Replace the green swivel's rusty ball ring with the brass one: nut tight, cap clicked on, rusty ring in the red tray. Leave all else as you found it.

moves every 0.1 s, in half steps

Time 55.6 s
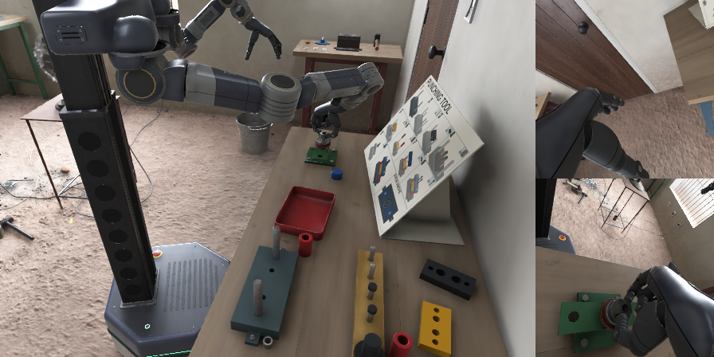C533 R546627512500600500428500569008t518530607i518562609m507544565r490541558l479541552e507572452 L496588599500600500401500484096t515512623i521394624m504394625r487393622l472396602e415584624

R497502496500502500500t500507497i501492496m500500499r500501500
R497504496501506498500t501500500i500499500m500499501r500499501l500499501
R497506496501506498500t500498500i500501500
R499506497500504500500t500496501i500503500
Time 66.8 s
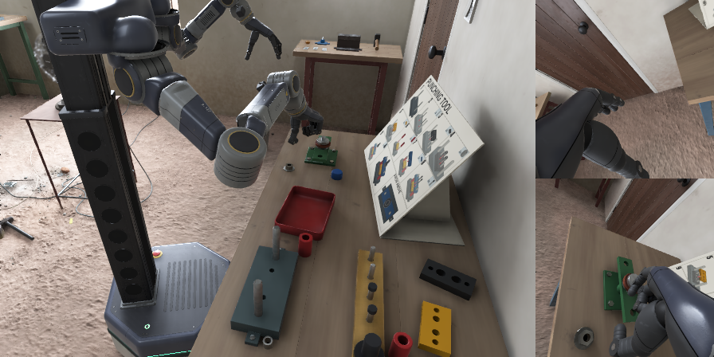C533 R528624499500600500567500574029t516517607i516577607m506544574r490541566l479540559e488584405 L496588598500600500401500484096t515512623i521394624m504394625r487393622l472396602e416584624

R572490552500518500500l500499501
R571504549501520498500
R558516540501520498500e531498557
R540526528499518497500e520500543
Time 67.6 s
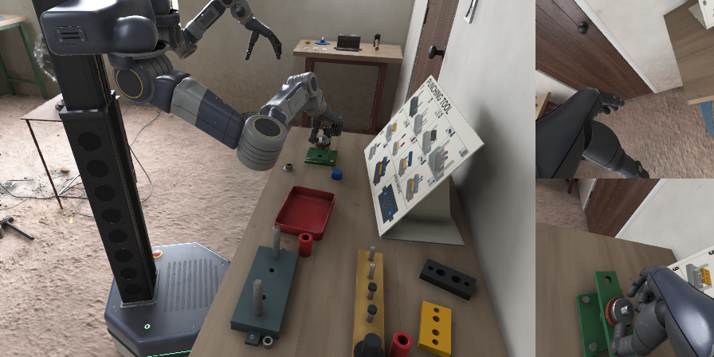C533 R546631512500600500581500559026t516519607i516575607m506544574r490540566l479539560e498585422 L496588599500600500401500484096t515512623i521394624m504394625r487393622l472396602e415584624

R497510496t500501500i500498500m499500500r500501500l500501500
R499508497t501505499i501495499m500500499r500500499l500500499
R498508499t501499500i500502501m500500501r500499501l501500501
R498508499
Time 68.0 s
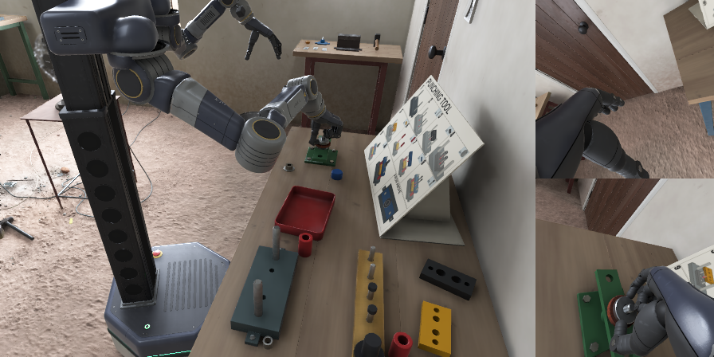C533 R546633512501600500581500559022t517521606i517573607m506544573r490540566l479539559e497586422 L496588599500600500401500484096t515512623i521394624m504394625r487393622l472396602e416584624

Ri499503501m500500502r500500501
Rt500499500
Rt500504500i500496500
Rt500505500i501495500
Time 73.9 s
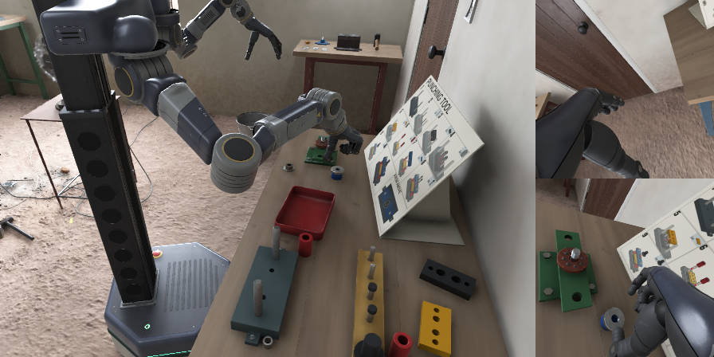C533 R553628485495600508581500559035t515513610i515581612m506544573r490541562l478539558e486586404 L496588598500600500401500484096t515512623i521394624m504394625r487393622l472396602e415584624

R480458567508500506500r500500502l501500502e531484528
R477480578508500506500r500500502e532492537
R475496582508500506500r500500502e529500543
R477504578507500504500e524506544
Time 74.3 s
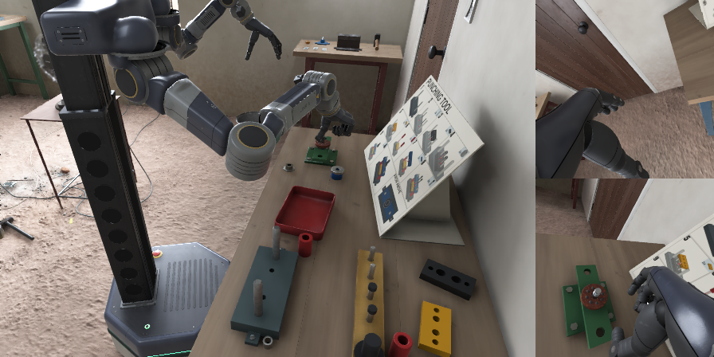C533 R548622502490599513581500559035t516513611i515581612m506544574r490541565l479539560e493584412 L496588599500600500401500484096t515512623i521394624m504394625r487393622l472396602e416584624

R481518562505500503500e516512538
R486528543r500500501
R491536520
R495538504t501503497i501497496
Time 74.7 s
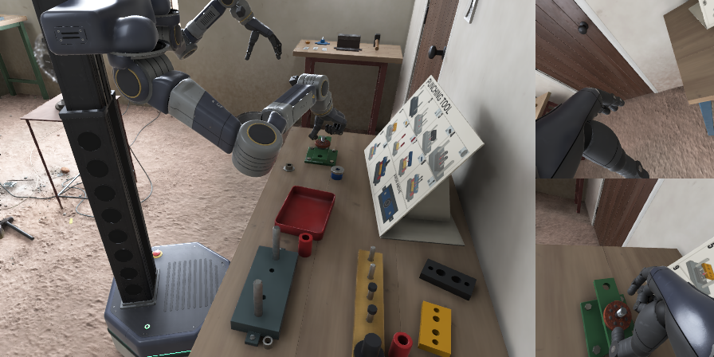C533 R545628512488598515581500559035t516513611i515581612m506544574r490540566l479539560e495587418 L496588599500600500401500484096t515512623i521394624m504394625r487393622l472396602e416584624

R499536497t500503500i501496500r500500499
R500528496t500502497i500498497r500499500
R499520497t499503499i500496498m500500499r500500499l500500499
R498512499t500501498i500499498m500500501r500500501l500499500
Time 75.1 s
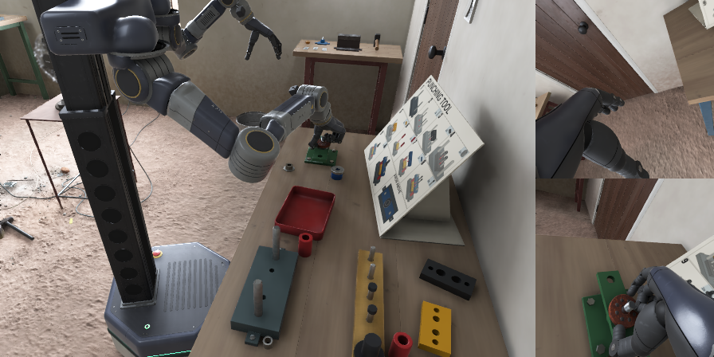C533 R546634512488598516581500559030t516516608i516578609m506544574r490540566l479539560e493591419 L496588598500600500401500484096t515512623i521394624m504394625r487393622l472396602e416584624

R496506498t500499500i500502500
R496504498t500503500i500498500m500500499r500500499l500500499
Rt500508499i501492498m500500497r500500497l501500497
Rt501512498i502489497
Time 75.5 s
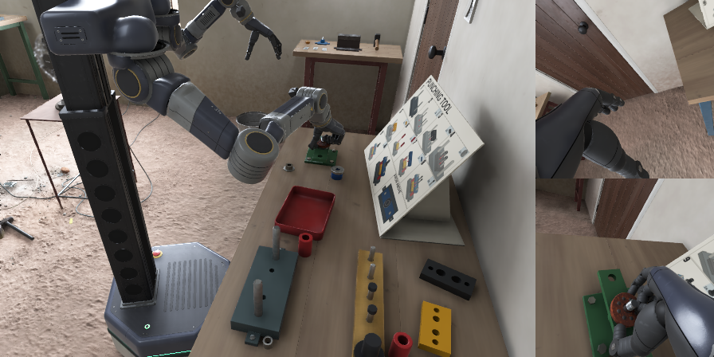C533 R545636512488598516581500559028t516517608i516576608m506544573r490540565l479539558e493591419 L496588599500600500401500484096t515512623i521394624m504394625r487393622l472396602e416584624

R498500499m500500497r500500497l501501497
Rt502513496i502488496m500500497r500500497l501500497
Rt501512496m500500497r500500497l500500498
Rm500500497r500500497l500500498
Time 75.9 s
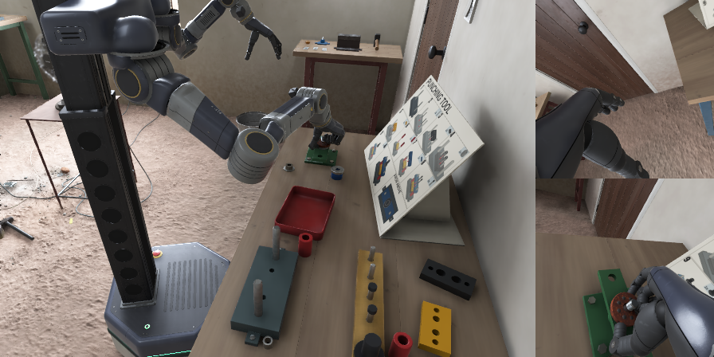C533 R545636512488598516581500559026t516519607i516576608m506544569r490540561l479539555e493591419 L496588599500600500401500484096t515512623i521394624m504394625r487393622l472396602e416584624

Rm500500497r500500497l500500498
R499492497
R499486497m500500497r500501498l500501498
R498480499e507484499
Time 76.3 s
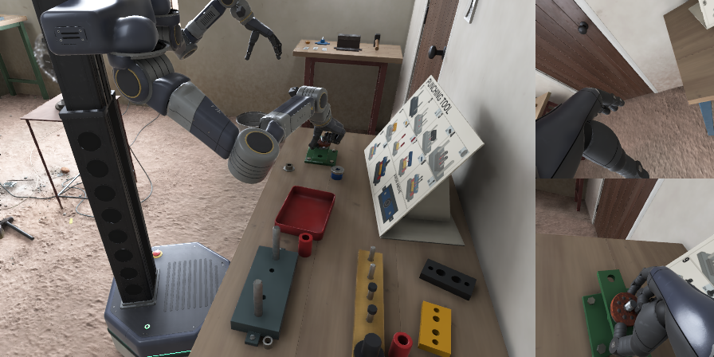C533 R545635512488598516581500559026t516519607i516576608m506544566r491540558l479539552e493591419 L496588599500600500401500484096t515512623i521394624m504394625r487393622l472396602e416584624

R498476499
R498474499m500501498r499501499l500501499
R498474499
R498474499
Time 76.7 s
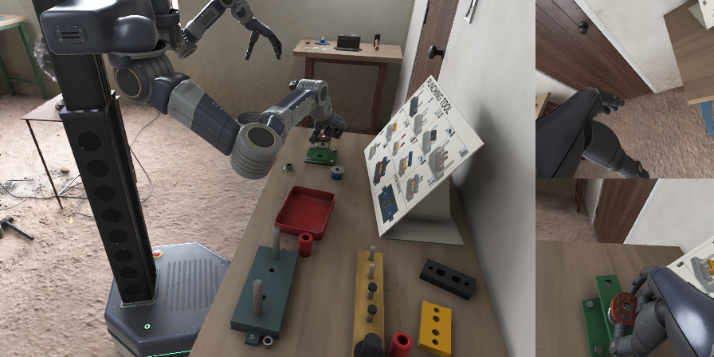C533 R545630512488598516581500559026t516519607i516576608m506545563r490541557l478541551e495588418 L496588599500600500401500484096t515512623i521394624m504394625r487393622l472396602e415584624

R498474499r500502499l500501500
R498470499497500496500
R498466499494500494500
R496476498
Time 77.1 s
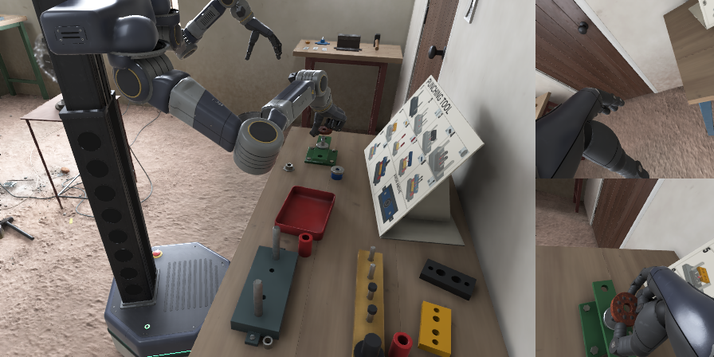C533 R546624512490599514581500559026t516519607i516576608m506545563r490543556l478542551e496585418 L496588598500600500401500484096t515512623i521394624m504394625r487393622l472396602e415584624

R496490498498500499500
R499498497
hold
hold
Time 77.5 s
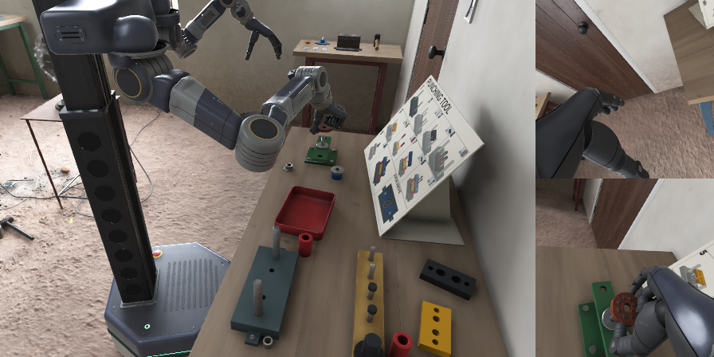C533 R546623512491599512581500559026t516519607i516576608m506545563r490543556l478542551e497584419 L496588599500600500401500484096t515512623i521394624m504394625r487393622l472396602e415584624

hold
R489498465497500496500e489494474
R480498431492502494500
R475498410492502494500
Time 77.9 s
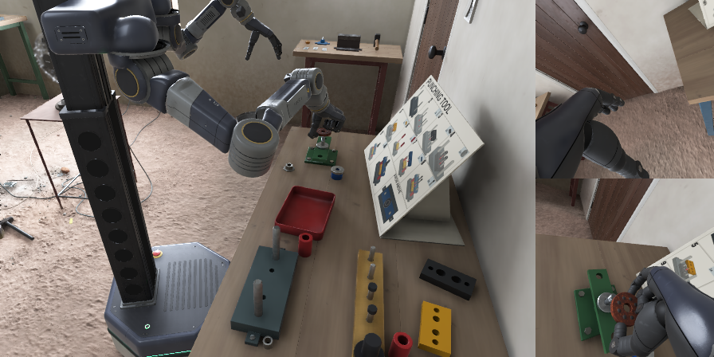C533 R543623502494599509581500558026t516519607i516576608m506545563r490543556l478542551e494583413 L496588599500600500401500484096t515512623i521394624m504394625r487393622l472396602e415584624

R474498404492502494500
R473498402491504495500e446496431
R473500402491504495500e442492435
R475498403491502495500e435496438
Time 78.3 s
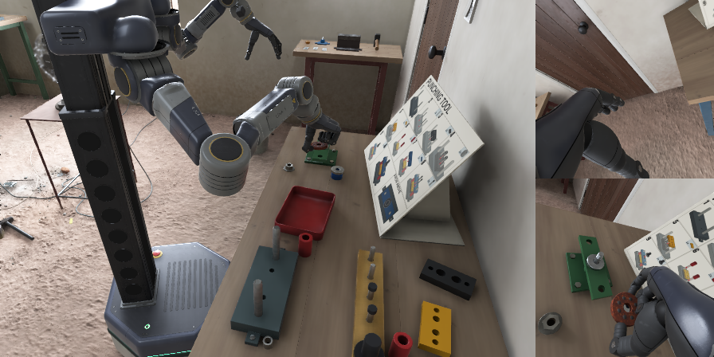C533 R538623480499600503583499556026t516519607i516576608m506545563r490543556l478542551e481584397 L496588598500600500401500484096t515512623i521394624m504394625r487393622l472396602e415584624

R475498403493502496500e430498445
R475498403e423498448
R475500403498502499500e417498451
R475502403
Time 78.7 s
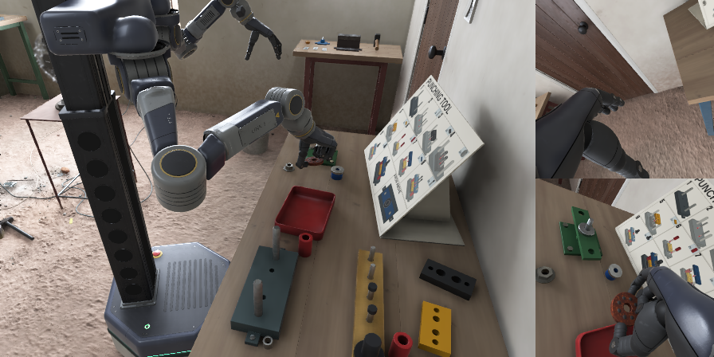C533 R532623459501600500584499555026t516519607i516576608m506545563r490543556l478542551e463584385 L496588598500600500401500484096t515512623i521394624m504394625r487393622l472396602e415584624

R475504403499504502500
R475516407
R477530415500502500500
R483542439500502500500e441516496
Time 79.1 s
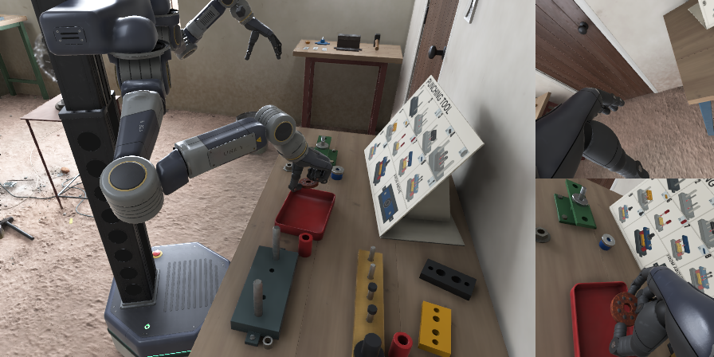C533 R527627441500600500585499553026t516519607i516576608m506545563r490543556l478542551e443586381 L496588598500600500401500484096t515512623i521394624m504394625r487393622l472396602e416584624

R489546465499504502500e466512500
R495532484
hold
hold
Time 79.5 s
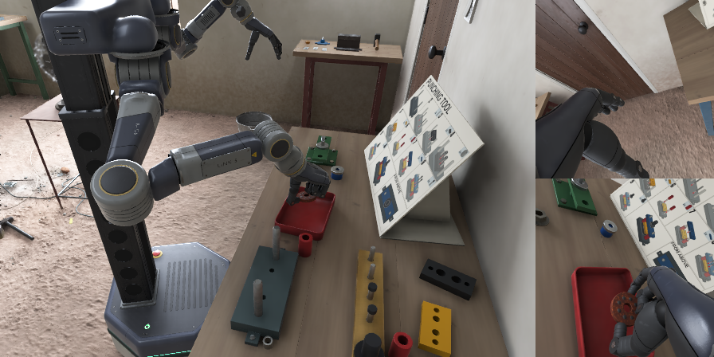C533 R526633436500600500586500552026t516519607i516576608m506545563r490543556l478542551e439588381 L496588598500600500401500484096t515512623i521394624m504394625r487393622l472396602e416584624

hold
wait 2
R499498502
hold
hold
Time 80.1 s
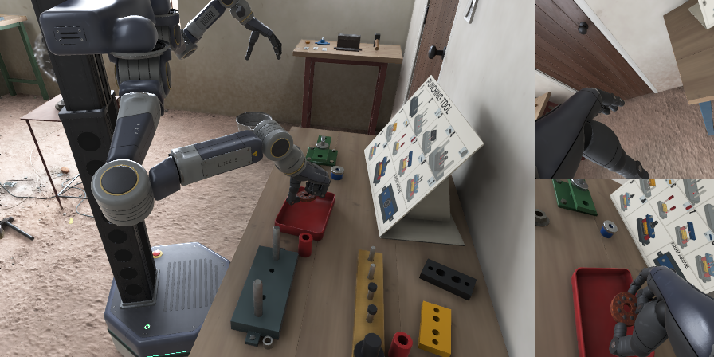C533 R526633437500600500586500552026t516519607i516576608m506545563r490543556l478542551e439588381 L496588598500600500401500484096t515512623i521394624m504394625r487393622l472396602e416584624

hold
R497520501
R496540500
R498546499501500498500
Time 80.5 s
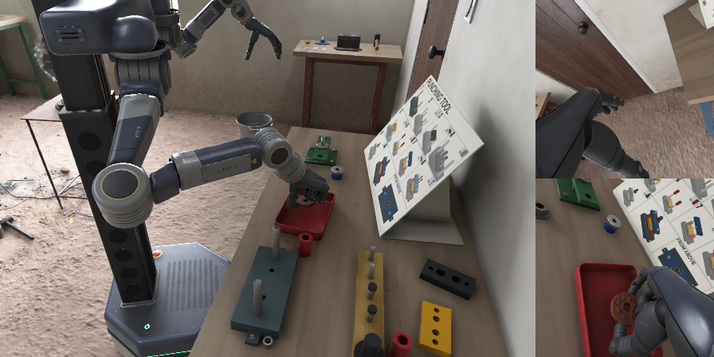C533 R526639437500600500586500552026t516519607i516576608m506545563r490543556l478542551e438591382 L496588598500600500401500484096t515512623i521394624m504394625r487393622l472396602e416584624

R498542499
R498534499
R498522499t501508498i501491497
Rt500503499i500497499
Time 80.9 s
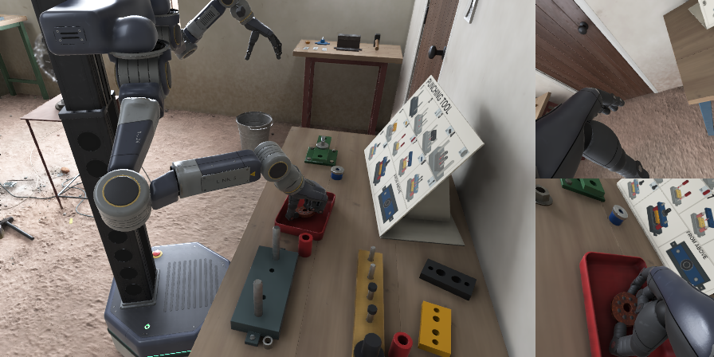C533 R526646436500600500585500552027t516519607i516576608m506545563r490543556l478542551e437595384 L496588598500600500401500484096t515512623i521394624m504394625r487393622l472396602e416584624

Rt499499500i500501500
Rt499498500i500502500
Rt499497502i500502502
Rt500497502i500502502
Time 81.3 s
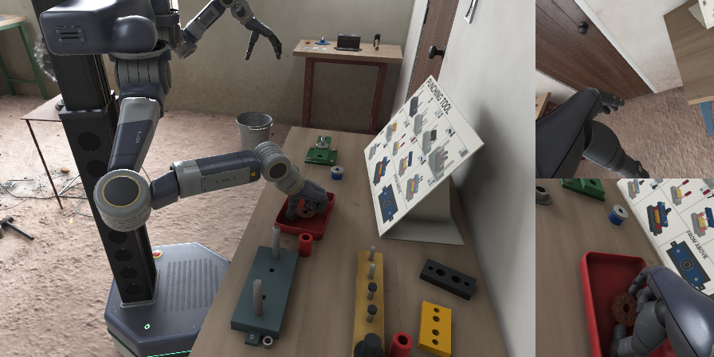C533 R526646436500600500586500552030t515517607i516579608m506545563r490543556l478542551e436595384 L496588598500600500401500484096t515512623i521394624m504394625r487393622l472396602e416584624

hold
R498496499
R498488499t500499501i500501501
R497474501m500499503r500499502l500499501
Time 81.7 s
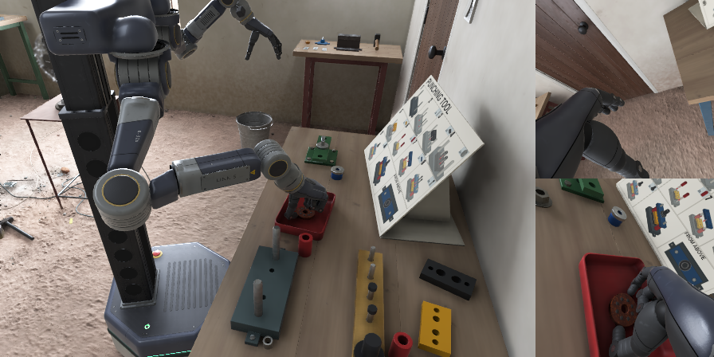C533 R526644436500600500586500552033t516514609i516580610m506545563r490543556l478542551e437594384 L496588598500600500401500484096t515512623i521394624m504394625r487393622l472396602e416584624

R497454501m500500506r500500504l500500503
R498432499500502500500t499499501i499501501m500500506r500499504l500499503e513464484
R498414492500514500500t500499501m500500506r500497504l501498506e512456482
R497404480500526500500t500499501m500499505r500498504e505458482
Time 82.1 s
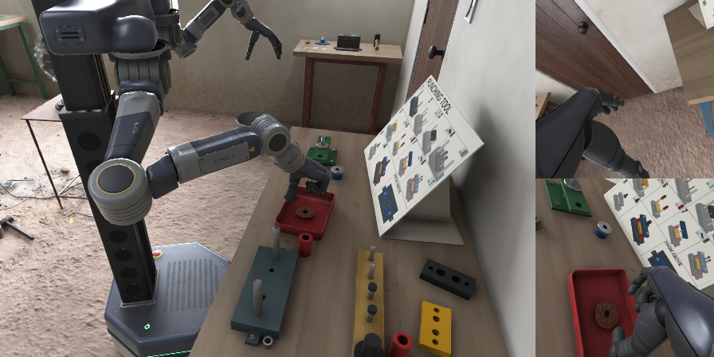C533 R526631436500600500588500548035t515513610i515581611m506544570r490541561l478540555e438588381 L496588598500600500401500484096t515512623i521394624m504394625r487393622l472396602e416584624

R493408458500532500500m500499504r500498504l500500503e491458484
R491422436500532500500r500500502l500500502e476458485
R489446415500532500500r500500502e460470490
R487468400500532500500e450486496
